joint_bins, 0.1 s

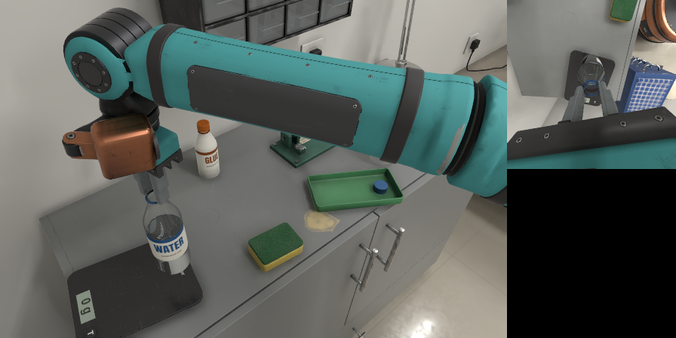R joints -33 14 73 0 93 -74, 681 401 230, 0 0 -100, -96 -30 0, 26. Camera 259 520 654, 59 -43 -68, -61 -80 -2

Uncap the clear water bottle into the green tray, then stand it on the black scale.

125 132 123 128 130 131 51
